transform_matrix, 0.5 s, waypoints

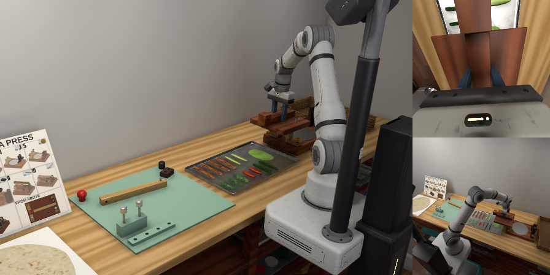R 528 -324 184, 0 1 -100, 100 0 0, 40. Base. Camera -612 1223 890, 66 -64 -40, -69 -73 4
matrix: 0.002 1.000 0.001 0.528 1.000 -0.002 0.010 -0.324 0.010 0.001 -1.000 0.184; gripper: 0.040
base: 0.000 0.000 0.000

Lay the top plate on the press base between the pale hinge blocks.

matrix: 0.004 1.000 0.004 0.547 1.000 -0.004 0.002 -0.504 0.002 0.004 -1.000 0.186; gripper: 0.030
